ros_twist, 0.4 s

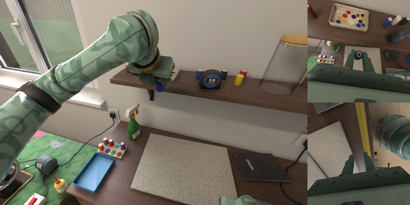R 316 -120 935, 24 1 -97, -97 -1 -24, 29. L 521 136 1278, 67 -7 -74, -9 -100 1, 23. Base. Head 18 34. Camera 125 27 1475, 79 26 -56, 31 -95 0

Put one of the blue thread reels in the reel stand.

right_twist: {linear: {x: 0.000, y: 0.000, z: 0.000}, angular: {x: 0.00, y: 0.00, z: 0.00}}
right_gripper: {position: 0.029}
left_twist: {linear: {x: -0.034, y: 0.081, z: -0.099}, angular: {x: -0.01, y: -0.02, z: 0.22}}
left_gripper: {position: 0.017}
cmd_vel: {linear: {x: 0.000, y: 0.000}, angular: {z: 0.000}}
head: {pan: 0.00, tilt: 0.00}
